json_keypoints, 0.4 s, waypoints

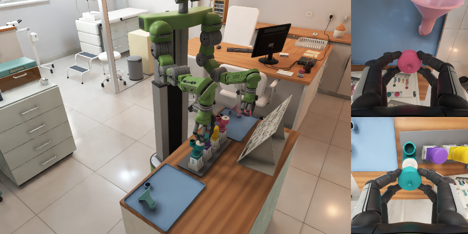R 655 -344 229, 0 0 -100, -31 95 0, 30, tips 19 -22 145, 18 24 146, -18 23 145, -18 -23 145. L 489 181 84, 1 0 -100, -32 95 0, 29, tips 20 22 145, 18 -24 145, -18 -23 146, -18 22 146. Base. Camera 1348 -993 952, -68 48 -55, 58 81 -1
{"right": {"points": [654.9, -343.4, 349.2, 662.6, -367.5, 229.3, 646.9, -319.9, 229.2], "thumb": [18.8, -22.1, 145.3], "index": [18.4, 24.0, 145.5], "middle": [-18.4, 22.7, 145.4], "ring": [-18.4, -23.0, 145.4]}, "left": {"points": [488.0, 180.8, 203.7, 481.6, 204.6, 83.7, 497.1, 157.9, 83.7], "thumb": [20.1, 21.6, 145.3], "index": [18.4, -23.5, 145.4], "middle": [-18.4, -23.2, 145.6], "ring": [-18.4, 21.7, 145.8]}, "base": [0.0, 0.0, 0.000]}

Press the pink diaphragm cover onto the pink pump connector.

{"right": {"points": [655.3, -344.1, 348.8, 660.6, -360.8, 228.9, 649.8, -327.8, 228.8], "thumb": [17.2, 7.9, 131.4], "index": [26.4, -21.0, 118.5], "middle": [-10.4, -21.3, 118.4], "ring": [-10.4, 21.0, 119.4]}, "left": {"points": [526.1, 58.4, 278.3, 521.4, 75.2, 158.3, 532.4, 42.0, 158.4], "thumb": [18.4, -10.4, 128.7], "index": [18.4, 21.2, 118.8], "middle": [-18.4, 21.6, 118.9], "ring": [-18.4, -22.7, 118.9]}, "base": [-0.1, -0.2, 0.000]}
